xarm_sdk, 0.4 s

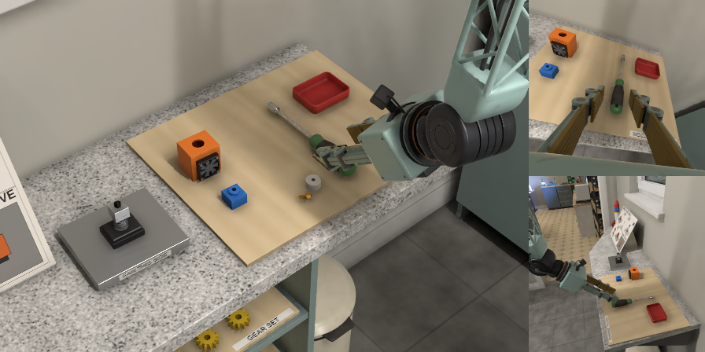R 365 -676 85, -9 -74 -66, -99 -2 16, 56. Base. Camera 1123 78 1053, -44 -56 -70, -78 62 -1
arm.set_servo_cartesian([364.9, -676.3, 84.9, 166.8, -47.2, -79.1])
arm.set_gripper_position(269)
base.move(0.0, 0.0, 0.0)

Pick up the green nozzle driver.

arm.set_servo_cartesian([353.2, -673.7, 83.9, 165.5, -47.0, -78.9])
base.move(0.1, -0.2, 0.0)
